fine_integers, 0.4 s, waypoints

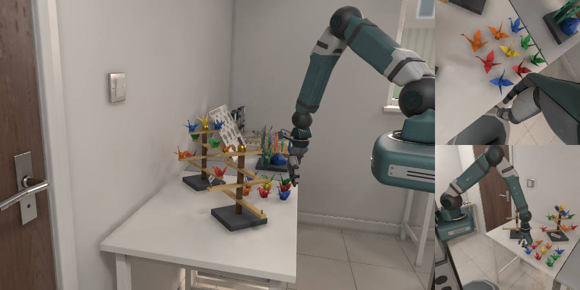R 417 -179 89, -31 52 -80, 41 -68 -60, 6, tips 15 32 125, 16 61 125, 6 44 74. Base. Camera 108 1005 506, 47 -85 -23, -87 -49 3
41703,-17905,8910,-24174,-6703,2262,599,1532,3165,12466,1566,6149,12546,644,4379,7400,0,0,0

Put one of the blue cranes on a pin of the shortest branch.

41771,-17725,8968,-21563,-13740,4619,635,1535,3147,12469,1539,6214,12597,642,4372,7402,-16,0,4
